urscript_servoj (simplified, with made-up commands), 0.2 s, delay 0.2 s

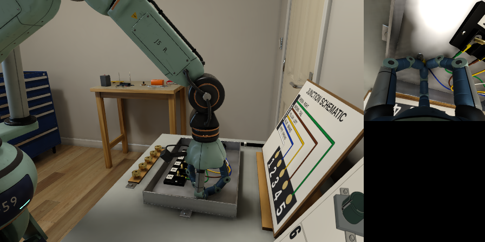R joints -12 45 87 -2 41 -71, 544 122 -1, 1 0 -100, 10 100 0, 3, tips 0 -10 132, 11 6 132, -6 3 132. Torso joints 290. Base. Camera 622 -348 343, -26 91 -31, 96 26 -3
servoj([-0.2127, 0.7909, 1.5119, -0.0401, 0.7133, -1.2332])
rq_move(249)
set_thumb([0.000, -0.010, 0.132])
set_index([0.011, 0.006, 0.132])
set_middle([-0.006, 0.003, 0.132])
set_torso([0.290])
set_base([0.000, 0.000, 0.0000])

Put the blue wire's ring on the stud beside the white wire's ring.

servoj([-0.2128, 0.7866, 1.5132, -0.0403, 0.7162, -1.2330])
rq_move(255)
set_thumb([0.000, -0.008, 0.131])
set_index([0.006, 0.004, 0.130])
set_middle([-0.003, 0.002, 0.129])
